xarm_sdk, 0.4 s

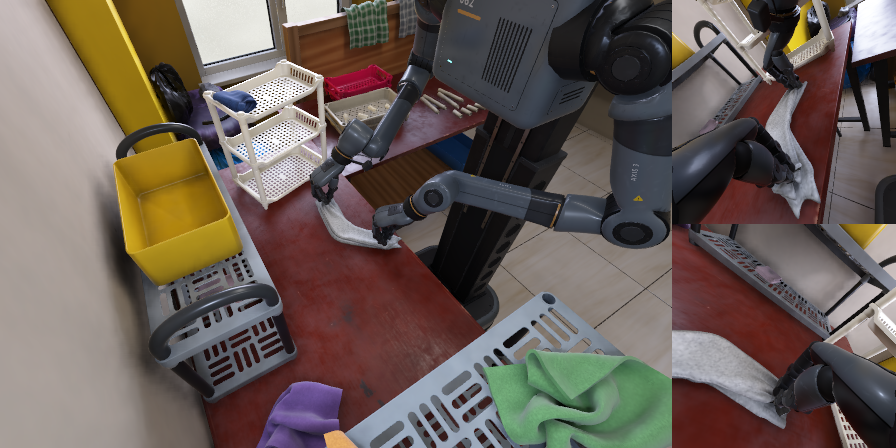R 370 -224 29, 0 0 -100, 99 -12 0, 0, tips 15 41 125, 24 48 124, 6 53 127, -13 47 121. L 288 -15 32, 0 0 -100, -75 66 0, 0, tips 16 -41 125, 24 -49 124, 6 -51 127, -13 -48 121. Base. Camera 666 444 743, -29 -59 -75, -88 47 -3
right.set_servo_cartesian([369.7, -224.1, 29.3, -179.8, 0.2, 83.3])
right.set_gripper_position(0)
right.move_thumb(15.3, 40.9, 124.6)
right.move_index(23.6, 48.4, 124.1)
right.move_middle(5.6, 52.6, 126.7)
right.move_ring(-12.6, 47.3, 120.8)
left.set_servo_cartesian([287.9, -14.8, 31.6, 179.9, 0.0, -131.4])
left.set_gripper_position(0)
left.move_thumb(15.5, -41.1, 124.9)
left.move_index(23.6, -48.8, 124.4)
left.move_middle(5.6, -51.2, 127.0)
left.move_ring(-12.6, -47.7, 121.4)
base.move(0.0, 0.0, 0.0)

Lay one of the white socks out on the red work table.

right.set_servo_cartesian([368.9, -224.6, 26.8, -179.8, 0.2, 83.8])
right.set_gripper_position(2)
right.move_thumb(18.2, 59.3, 118.2)
right.move_index(23.0, 43.0, 121.6)
right.move_middle(5.6, 44.5, 122.7)
right.move_ring(-13.1, 47.9, 120.7)
left.set_servo_cartesian([286.5, -14.7, 29.4, 179.9, 0.0, -131.4])
left.move_thumb(18.6, -59.5, 118.9)
left.move_index(23.5, -41.9, 121.8)
left.move_middle(5.6, -42.9, 123.0)
left.move_ring(-12.6, -47.9, 121.4)
